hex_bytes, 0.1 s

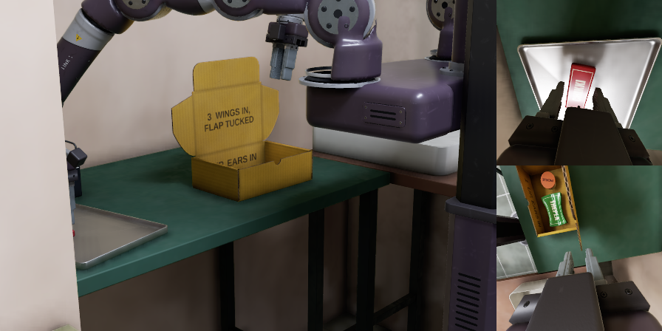R 76 217 1680, -17 97 -16, -69 0 73, 26. L -366 418 1199, 1 100 -1, 74 0 67, 56. Base. Camera 443, 0 26 97, 100 1 0

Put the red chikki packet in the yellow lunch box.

804802801800800800B9C7FD80381880080080067E800800800
